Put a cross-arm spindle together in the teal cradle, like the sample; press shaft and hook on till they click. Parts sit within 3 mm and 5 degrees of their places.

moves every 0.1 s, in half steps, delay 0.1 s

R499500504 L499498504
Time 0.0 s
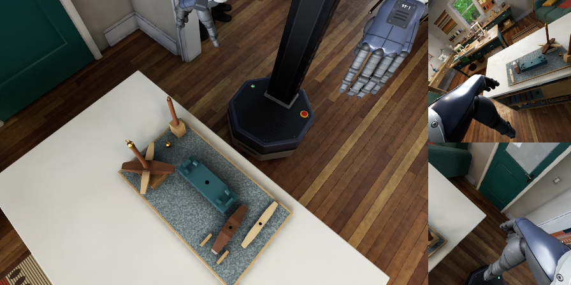C565 R484624382500600498417502556096t515488623i521606624m504606625r487607622l472604602e562605413 L567609339494600498544504590096t515512623i521394624m504394625r487393622l472396602e650597352

B504499500
B515498500
B528497500
B538496500
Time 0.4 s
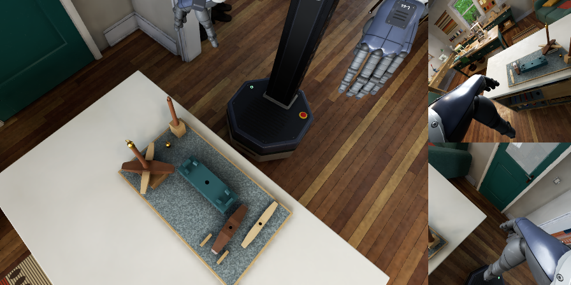C565 R481623379500600497417502556096t515488623i521606624m504606625r487607622l472604602e558605408 L564608336493600498544505590096t515512623i521394624m504394625r487393622l472396602e645597347

R491504492 B542495500
B541494500
B533495500
B521497500
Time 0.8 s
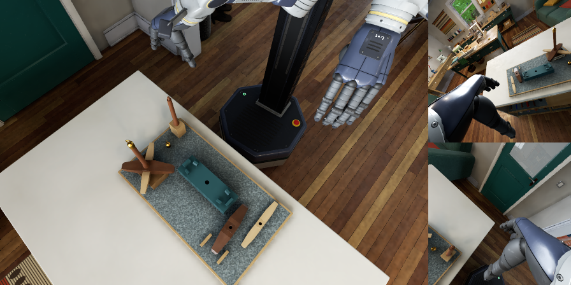C565 R466624363501600498417502556096t515488623i521606624m504606625r487607622l472604602e546605395 L550610320494600499544504590096t515512623i521394624m504394625r487393622l472396602e633597334

B508499500
hold
hold
hold
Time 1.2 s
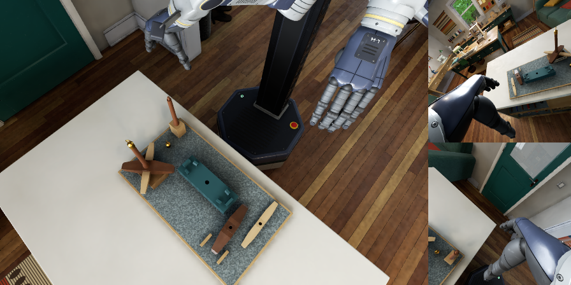C565 R467623364500600497417502556096t515488623i521606624m504606625r487607622l472604602e545605394 L551608321493600498544505590096t515512623i521394624m504394625r487393622l472396602e632597333

hold
hold
hold
hold
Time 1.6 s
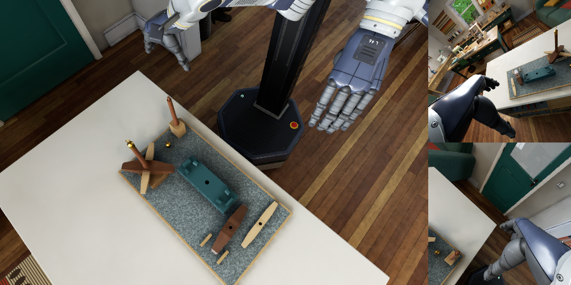C565 R466624362501600498417502556096t515488623i521606624m504606625r487607622l472604602e544605394 L549609320494600498544504590096t515512623i521394624m504394625r487393622l472396602e632597333

hold
R499500504 L499498504
Li501500500r500511501l500502501
Li502500500m501500500r500542494l502524507
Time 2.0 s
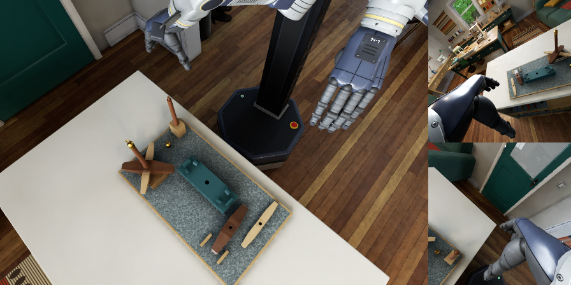C565 R466624363500600498417502556096t515488623i521606624m504606625r487607622l472604602e544605394 L550609320494600498544504590096t515512623i521394624m504394625r487395622l472396602e632597333

Lm502500500r502564467l506554496
Li502500500r503553448l507562468
Lr502526452l504540454
Ll502514464
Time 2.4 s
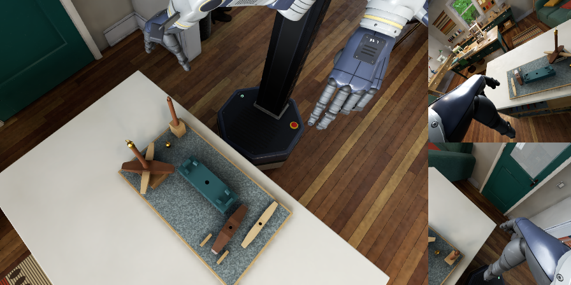C565 R466624363500600498417502556096t515488623i521606624m504606625r487607622l472604602e545605394 L549609320494600498544504590096t515512623i524395624m506394625r490460575l478461578e632597333

hold
Lr500500498l501500497
Rm500498500 Lr500499499l501500498
Ri498500500m500481499r500489501l500498501 Ll501500498
Ri496500500m500456485r500458494l502476507
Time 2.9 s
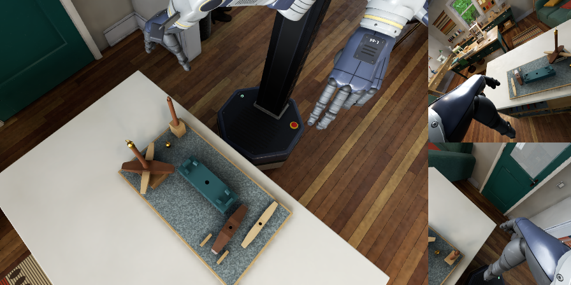C565 R466624363500600498417502556096t515488623i521606624m504605625r487607622l472604602e544605394 L549609320494600498544504590096t515512623i524395624m506394625r490460567l479462563e632597333

Ri495500500m502444462r502436467l506446496 Ll500500498
Ri496500500m502457456r503447447l507438468
Rm502480467r502475452l504460454
Rl502486464 Ll500499499
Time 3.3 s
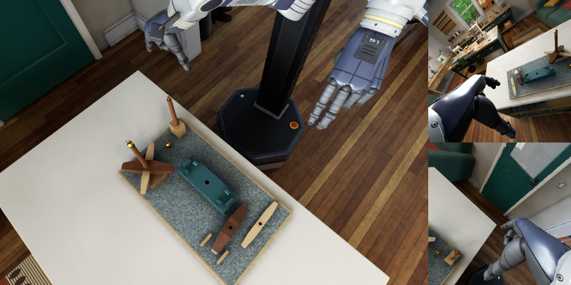C565 R466624363500600498417502556072t515488623i516605624m506546586r490540582l478542588e544605394 L549609320494600498544504590096t515512623i524395624m506394625r490460566l479462561e632597333

Rm500498493r500500493
Rt500501500i500497501m500500495r500500497l501501493
R500502502496496499500t500509501i500486501
R498506502492490498500t500512501i500484501
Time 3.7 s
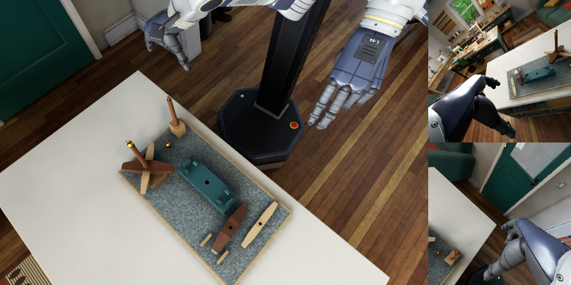C565 R466624363501600497417502555070t515489623i515604624m506543575r490540567l479539561e545605394 L549609320494600498544504590096t515512623i524395624m506394625r490460566l478461560e632597333

R496512499486484499500t500515501i500486500
R494518497482478498500t500513500i500488500
R494522497480474498500t500513500i500487500
R494522497478472500500t500513500i500487500 Lt500499500i500501500m500501500
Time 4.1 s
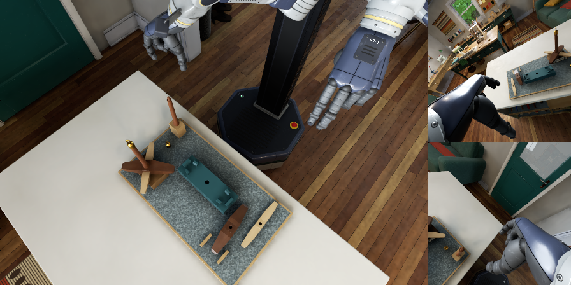C565 R465627361503599486410509542044t515505624i515584625m506544574r490540566l479539559e548608397 L549609320494600498544504590096t515512623i524395624m506394625r490460566l478461560e632597333

R493522496478474500500t500512500i500488500e519510516 L494506497500496502500t500491501i500512501m500509500e502498502
R493522496478474500500t500510500i500489500 L485520485499488504500t500489501i500515501m500512500e504484503
R493522496478472498500t500509500i500496500 L473534472498478508500t500485501i500514500m500512500e496488497
R493524496478472498500t500509500i500496500 L465544461498470510500t500488500i500511500m500512500
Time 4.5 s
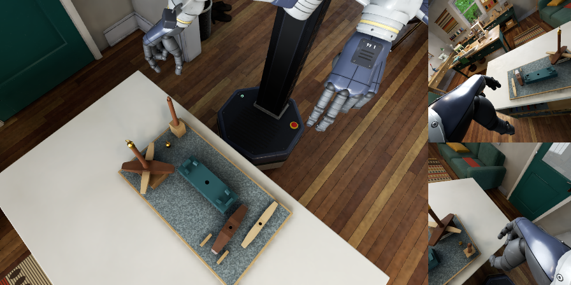C565 R464632359509595471403515520022t515519624i516570625m506543574r490540566l479539559e552609400 L547612317492600498537505593083t515503624i524407625m506403625r490460566l478461560e632595333

R493524496476474499500t500503499i500495499 L460552455498466512500t500487500i500512500m500512500
R493524496476474499500t501515496i502480495m500500498r500500498l500500498 L458554453498464512500t500486500i500513500m500512500
R493522496478474498500t500502500i500498500m500500501r500500501l500499500 L458554455498464512500t500488500i500505500m500512500
R491522496478474498500t501515497i501489497m500500499r500500499l500500499 L458554455495464513500t500496500i500505500m500505500e451526482
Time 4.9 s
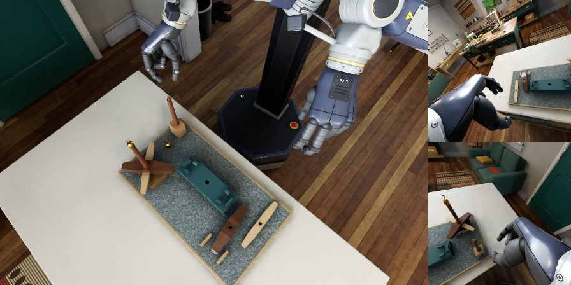C565 R463638357518589457402518497006t516530623i517558623m506543573r490540565l479539559e551612400 L538624306484599494512508599052t515487624i524422625m506418625r490460566l478461560e622601328

R491522494478472500500t499496502i498510503m500500501r500500501l500500501 L458554455495464513500t500498500m500505500e450526484
R493522495478472500500r500500501 L458554455498464512500t500498500e444528485
R493524496476474497500t499492502m500500501 L458556455498464512500t501486498i499507499m500508498r500500498l501500498e439534488
R491524494476474497500 L458556453498464512500t500496500i500502500m500502500r500500499l501500500e443532491
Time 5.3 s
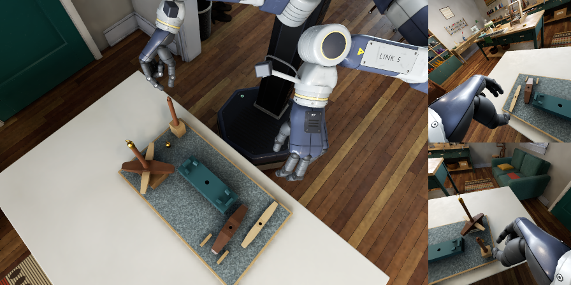C565 R462643355529581448405516473009t515530624i515564625m506543574r490540566l478539559e546615398 L528637295478597487483509598043t515483624i524425625m506424625r490460566l478461560e610607325

R491522494478472498500i500501500 L458554453498464512500t500501500i500499500m501500500e438530494
R493522493478472498500 L456554455496464511500r500500501l500500501e433530497
R493524493476472497500 L456554457495464513500e430534503
R491524494476474497500 L458554455497464514500m500499500e429538508
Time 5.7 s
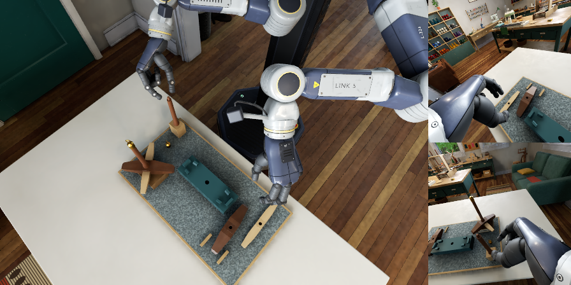C565 R460648352542571443413511451012t515527624i515566626m506543574r490540566l478539559e536621394 L519649284474594478456508589040t515481624i524425625m507425625r490460566l479461560e596614324

R491522494478474498500 L458554455498466512500
R493522495480474498500 L458554455498466512500
R493518495482480498500 L458552455497464514500
R496512497486486499500 L459550457498466512500
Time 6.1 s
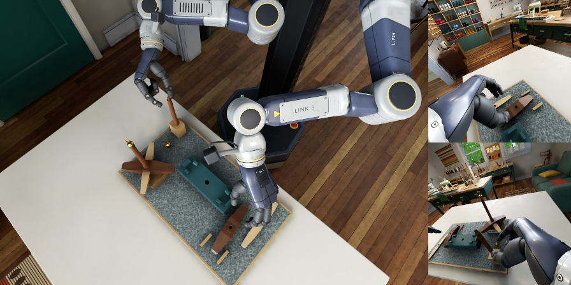C565 R459653350554560442425503434012t515527624i515566626m506543574r490540566l478539559e525626393 L509662272472591470433504574042t515481624i524425625m507424625r490460566l479461560e579619327

R498506500492492500500 L466540465498472510500
R500500502 L478528477498480508500
L488514489499488506500
L496504497
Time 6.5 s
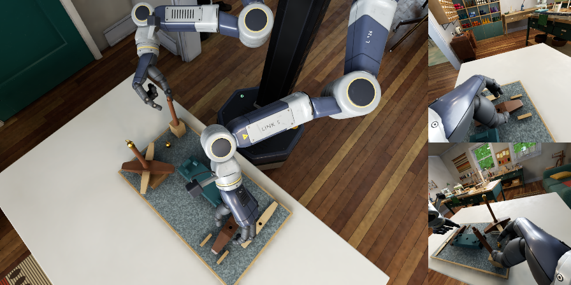C565 R458654350557557441429499430012t515527624i515566626m506543574r490540566l478539559e523627393 L502670265473589464420500560042t515481624i524425625m507424625r490460566l479461560e566620331

hold
hold
hold
hold
hold
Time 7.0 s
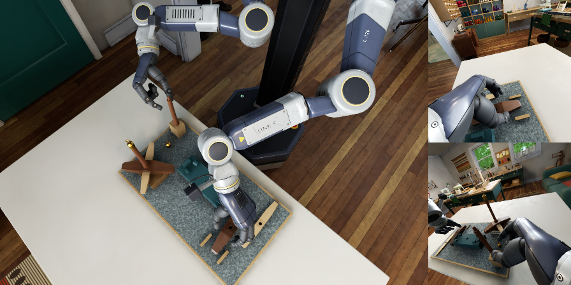C565 R459654350557557441429500430012t515527624i515566626m506543574r490540566l478539559e523627393 L502671264473589463420500559042t515481624i524425625m507424625r490460566l479461560e566620331

R501498504 L501496504
hold
hold
L500502502
L500518500
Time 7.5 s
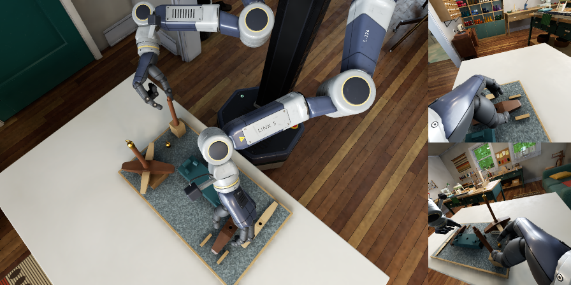C565 R459654350557557441428500430012t515527624i515566626m506543574r490540566l478539559e523627393 L502671265473589463420500559042t515481624i524425625m507424625r490460566l479461560e566620331

L500534500500500498500t500496500i500504500m500504500
L500538500t500495500i500505500m500505500
L500534502
L502518502t500496500i500505500m500505500e491502504
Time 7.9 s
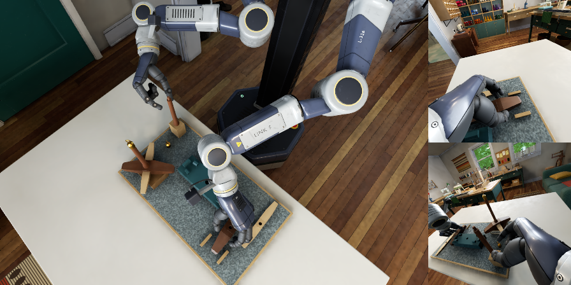C565 R459654350557557441428500430012t515527624i515566626m506543574r490540566l478539559e523627393 L502679264473589464420500559033t515477624i524429625m507429625r490460566l479461560e563622333

L502504502t500496500i500505500m500505500e494494499
Lm500505500
Lt500501500m500499500
Lt500490498i499504499m500504498r500500499l500500499
Lt502479494i499509497m499509496r500500497l501500497
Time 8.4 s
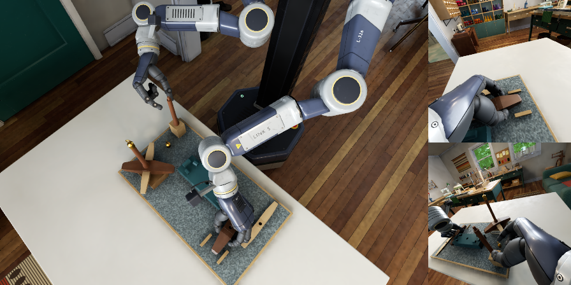C565 R459654350557557441429500430012t515527624i515566626m506543574r490540566l478539559e523627393 L502680264473589464420500559029t515476624i524433625m507431625r490460566l478461560e563622333

L499494504t503471490i498513496m499514495
L499476506500504500500r500500497
L498458508500510500500i498514496r500500497l501500497
L497460514500520500500t502474491m500514495
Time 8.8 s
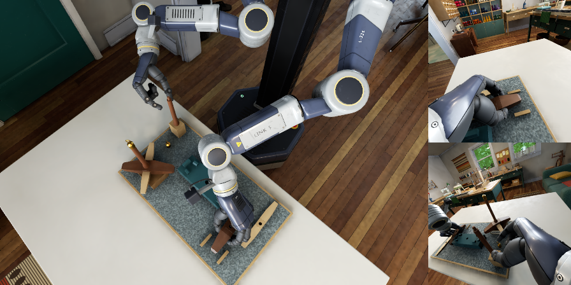C565 R459654350557557441429500430012t515527624i515566626m506543574r490540566l478539559e523627393 L501675265472589465422500562025t515473624i523433625m506432625r490460562l479461556e566621331

L496470522500528500500r500500497
L493474525500532500500r500499497l500500498
L491474525500536502500
L491476525500536502500m499514495r500499497l500499498e545496488
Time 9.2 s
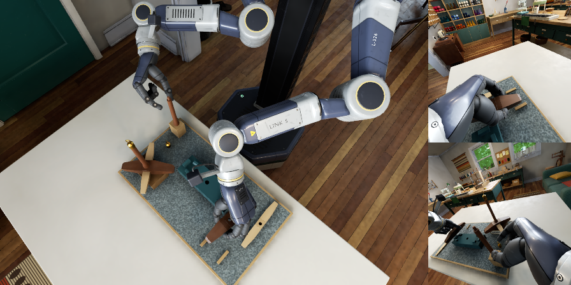C565 R459654350557557441429500430012t515527624i515566626m506543574r490540566l478539559e523627393 L499669270464589472439500579025t515473624i523434625m507432625r490459559l479461554e576622328

L491476525500534500500
L491474525500536500500
L491474525500536500500r500499499l500499499
L491474525500534500500
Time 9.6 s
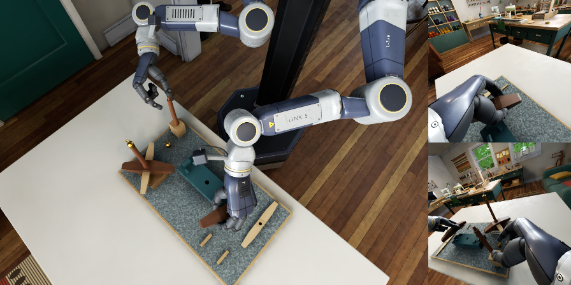C565 R459654350557557441429500430012t515527624i515566626m506543574r490540566l478539559e523627393 L497664275458589483463500593025t515473624i523434625m507432625r490459557l479460552e586621327

L491474525500534500500
L489476524500536500500r499499499l500499499e530488494
L489480524500536500500e527488495
L489484524500534500500e525494499
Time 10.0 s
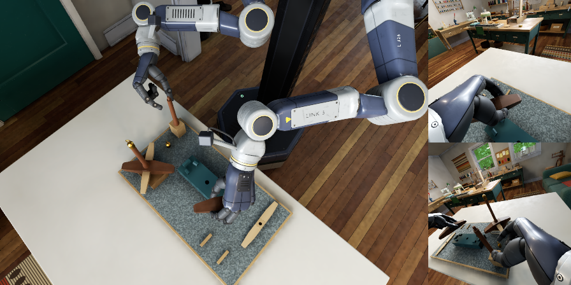C565 R459654350557557441429500430012t515527624i515566626m506543574r490540566l478539559e523627393 L495659281455589495490500599025t515473624i523434625m507432625r490458556l478458551e592619326

L489488526500534502500e521494498
L488494528500536500500
L488498528500536500500
L486504530500536500500
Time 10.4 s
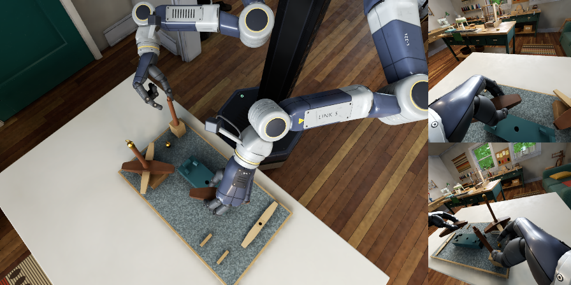C565 R459654350557557441429500430012t515527624i515566626m506543574r490540566l478539559e523627393 L492658287455589507517501599025t515473624i523434625m507432625r489457556l478458551e597618326

L486508532502534500500
L486510532502534500500
L486510530500536500500e502496498
L486510530500536500500e500494498
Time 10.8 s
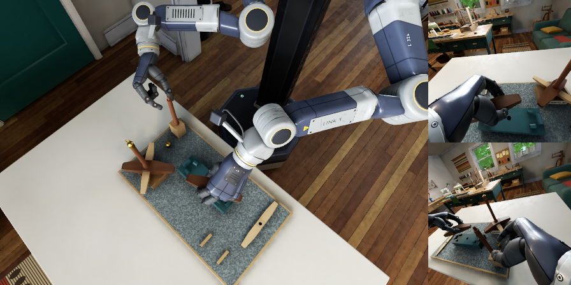C565 R459654350557557441429500430012t515527624i515566626m506543574r490540566l478539559e523627393 L489660294459589520543500590025t515473624i523434625m507432625r489457556l478458551e598618326

L486508530500534500500e496498499
L486508530500532502500e492502500
L488510528500530502500
L492518521500522500500
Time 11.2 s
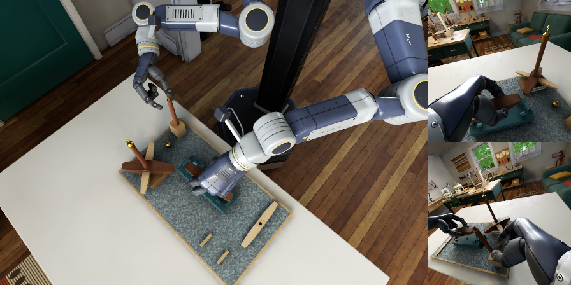C565 R459654350557557441428500430012t515527624i515566626m506543574r490540566l478539559e523627393 L486663300465589529564500577025t515473624i523434625m507432625r489457556l478458551e597619326

L495526513500512500500
L498518508
hold
hold
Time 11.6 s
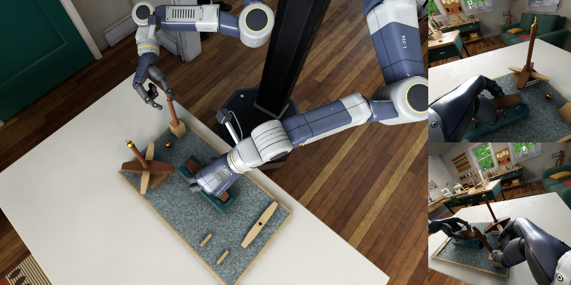C565 R459654350557557441429500430012t515527624i515566626m506543574r490540566l478539559e523627393 L485667302466589531568500573025t515473624i523434625m507432625r489457556l478458551e597621327

L502504502494500497500
L500512502491500494500
L499518504
L501520504
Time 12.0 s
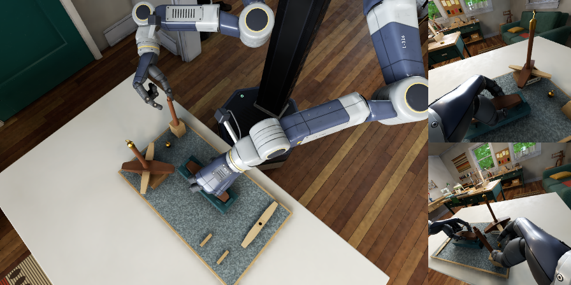C565 R459654350557557441428500430012t515527624i515566626m506543574r490540566l478539559e523627393 L485669302469591528568501573025t515473624i523434625m507432625r489457556l478458551e596621327

L502512502498500500500
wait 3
Lt501486496i499507498m499507497
Lt500499500i500500501m500501500
Lt500501500i500498500m500499500
Lt500502500i500497500m500497500
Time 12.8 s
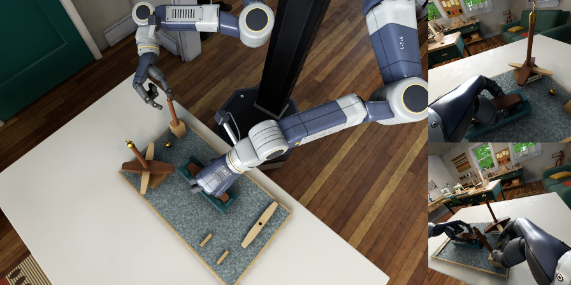C565 R459654350557557441429500430012t515527624i515566626m506543574r490540566l478539559e523627393 L485671302469591527568502573028t515475624i523432626m506431626r489457556l478458551e596622327

Lt500503500i500496500m500496500
Lt500507500i500493500m500493500r500501502l500501501
Lt500506500i500495500m500495500r501503503l501503503
Lt500504500r500502506l500501504
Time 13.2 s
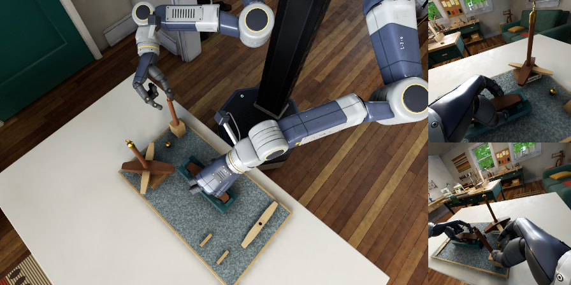C565 R459654350557557441429500430012t515527624i515566626m506543574r490540566l478539559e523627393 L485671301469591527568502573040t515481624i523426626m506425625r490459558l478459552e596622327

Li500499500r500501504l501501503
Lr500500503l500499504
L499492504r500500502l501501504
L499478504r500500502l501501504e499486494
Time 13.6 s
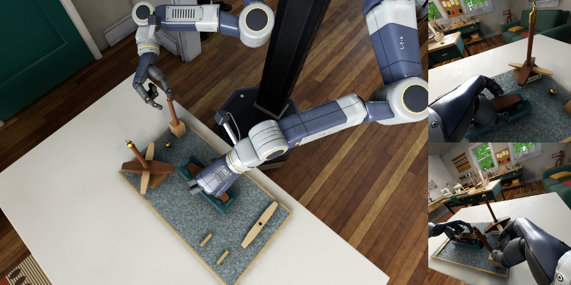C565 R459654350557557441429500430012t515527624i515566626m506543574r490540566l478539559e523627393 L485671302469591527568502573042t515482624i523425626m506424625r490460562l478460557e596622327

L500470502r500500502e500482492
L502472502r500500502e499486494
L502480502r500500502l500500501e499490496
L500490502
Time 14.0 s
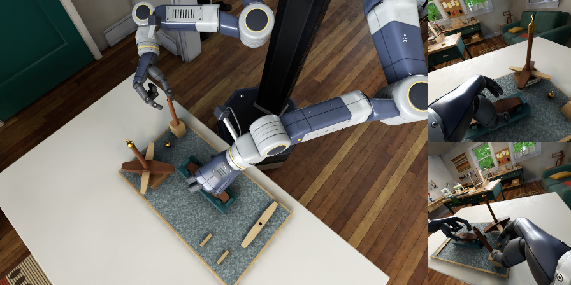C565 R459654350557557441429500430012t515527624i515566626m506543574r490540566l478539559e523627393 L485665302469591527568502573042t515482624i523425626m506424625r490460565l479461559e596619326

hold
L499498504
hold
Li500498500m500501500
Lt500507501i499491501m499510495
Lt500518501i496480501m499525479
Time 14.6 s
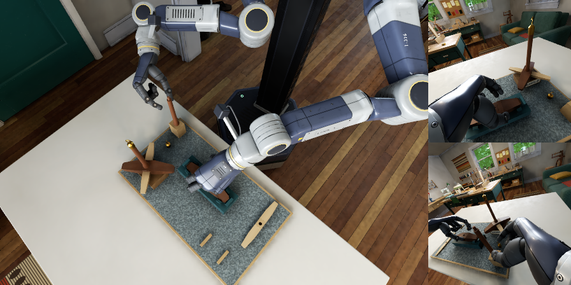C565 R459654350557557441429500430012t515527624i515566626m506543574r490540566l478539559e523627392 L485665302469591527568502573043t515482624i523424626m506425625r490460566l479461560e596618326

Lt500526500i495474499m499530459
Lt500524498i494479497m500521460
Li498488497m501507471
Li497496498
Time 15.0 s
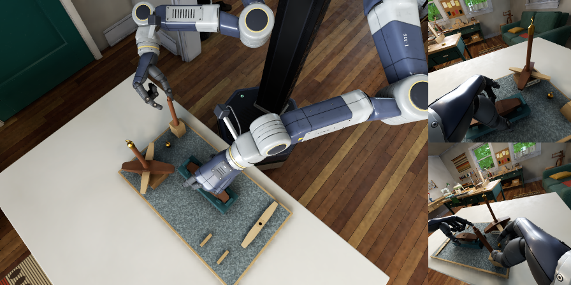C565 R459654350557557441429500430012t515527624i515566626m506543574r490540566l478539559e523627392 L485665302469591527568502573067t515509624i518397625m505456583r490460566l479461560e596618326

Lm501500494
hold
hold
L507496497500492500500t500487502i499515502
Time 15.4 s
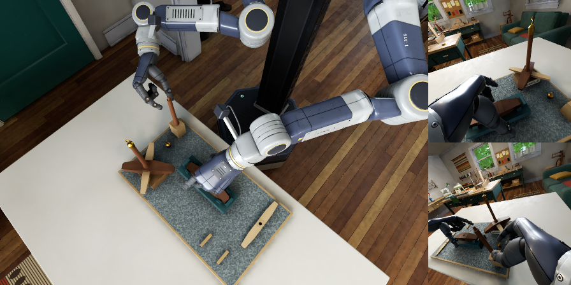C565 R459654350557557441429500430012t515527624i515566626m506543574r490540566l478539559e523627392 L485665302469591527568502573072t515512623i516395623m507456574r490460566l479461560e596618326

L516496491500484500500t500484501i499519497
L525496487500476498500t500485499i499517495
L530496483501470496500t500491494i501513484
L532496480501466496500t500490488i501511486
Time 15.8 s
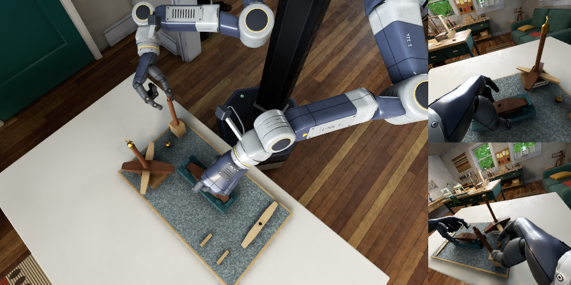C565 R459654350557557441429500430012t515527624i515566626m506543574r490540566l478539559e523627392 L490664298465591522554501584043t515495623i515417618m507456574r490460566l479461560e600619326

L532498482501464496500t501489484i502510489e512500502
L532500482500464498500t501490487i501508496e510500502
L534502482498466498500t501489492i500503499
L534504484499464496500t499500500i500502500
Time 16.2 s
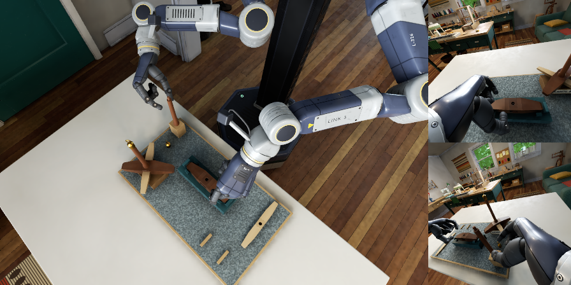C565 R459654350557557441429500430012t515527624i515566626m506543574r490540566l478539559e523627393 L498665293462592512530500596025t516482607i517428607m507456574r490460566l479461560e603619327

L533506486501464496500t500494499i501507498m500500498r500499499l500500498
L533510488501466496500t500497499i500502500m499500500r500500501l501500500
L533512488501466496500t501496499r500500501
L533512488500464498500t500497499i500503500m500501500r500501500l501500500e496504501
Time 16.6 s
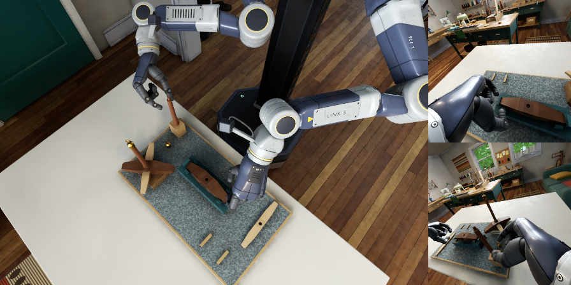C565 R459654350557557441429500430012t515527624i515566626m506543574r490540566l478539559e523627393 L505667289463593502502498600019t516477606i517431607m506456574r490460566l479461559e603623328

L535512489498464498500t501500500i500499500m500500501r500499500l499500500e494504501
L535512487499466496500r500499500l499500500
L533512488501466496500r500500501
L533512488501464496500l501500500
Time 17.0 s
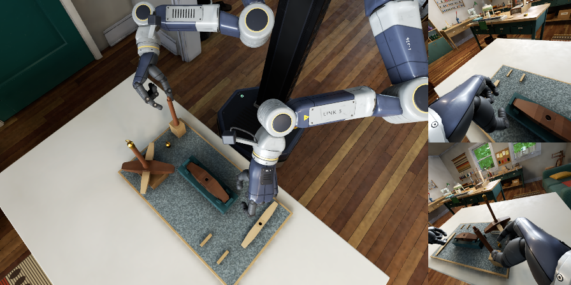C565 R459654350557557441429500430012t515527624i515566626m506543574r490540566l478539559e523627393 L513670285465593492475499597019t517477606i517430607m506456575r490459566l478461560e602624329

L533512488501464496500l501500500
L533512488501466496500e484502499
L533512488501466496500
L533510486499464496500
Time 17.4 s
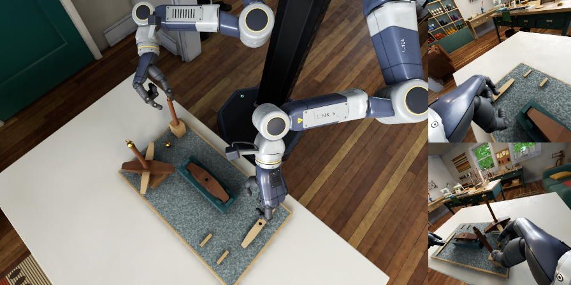C565 R459654350557557441428500430012t515527624i515566626m506543574r490540566l478539559e523627393 L521673281471594484450499586019t517477606i517430607m506456575r490460567l479461560e599626329

L533512488501464496500
L531512488500466498500
L529510489498470498500
L522506492500478498500
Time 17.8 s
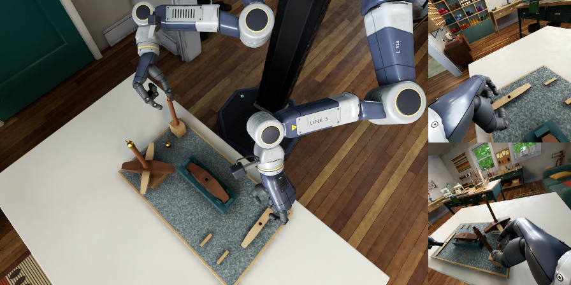C565 R459654350557557441428500430012t515527624i515566626m506543574r490540566l478539559e523627393 L528676278478595477429500570019t517477606i517430607m506456575r490460567l479461560e596628330

L515504497500484498500e489494496
L506502499
hold
hold
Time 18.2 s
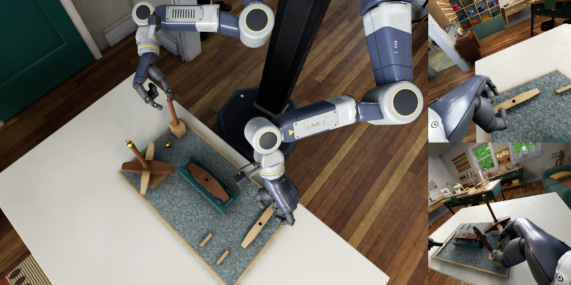C565 R459654350557557441429500430012t515527624i515566626m506543574r490540566l478539559e523627393 L530677277480595476424501565019t517477606i517430607m506456575r490460567l479461560e594627330

L502498502
L502500502
L502518502
L500536502502498500500t500496500i500504500
L499540504t500495500
L499532504i500504501
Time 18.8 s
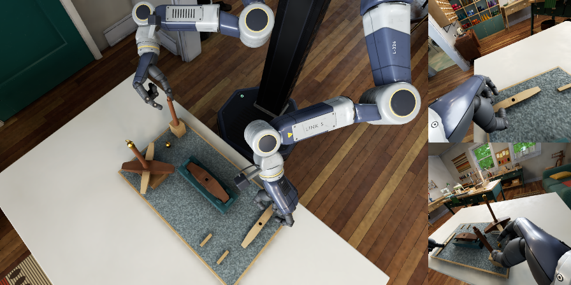C565 R459654350557557441428500430012t515527624i515566626m506543574r490540566l478539559e523627393 L530682277480595477424500565017t517475606i517431607m506456575r490460567l479461560e594630331

L499518504i500504500
Lt500498500i500505500
Li500505500
Lt500498500i500505500
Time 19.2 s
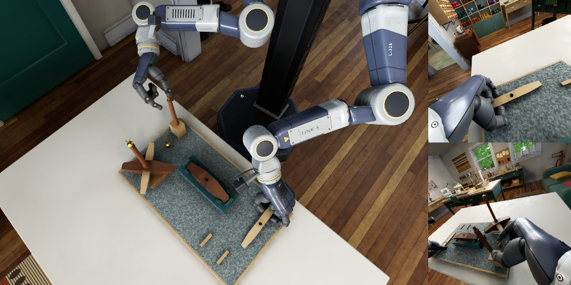C565 R459654350557557441429500430012t515527624i515566626m506543574r490540566l478539559e523627393 L530686277480595477424500565010t517471606i518436608m506456575r490460567l479461560e593631332

Lt500497500i500505500
Lt500499500i500501500
Lt500498499i500503498m500500499r500500499l500500499
Lt501496498i501505497m500500497r500500497l500500498
L500494502t501494497i502507496l501500497
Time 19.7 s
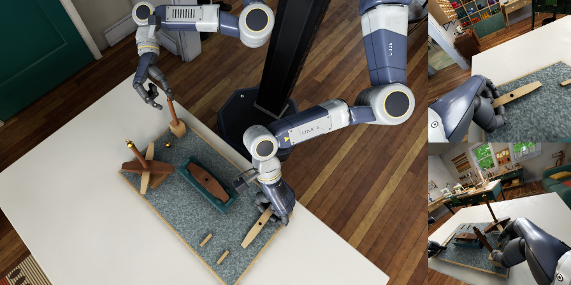C565 R459654350557557441429500430012t515527624i515566626m506543574r490540566l478539559e523627393 L530686277480595477424500565007t517470606i518438608m506456574r490460566l479461559e593631332

L500476508m500500497r500500497
L498456520t500493497i501508496m500500497r500500497l501499497e506484491
L494450550500502500500m500500497r500500497
L490456582t500494497m500500497r500500497l500500498
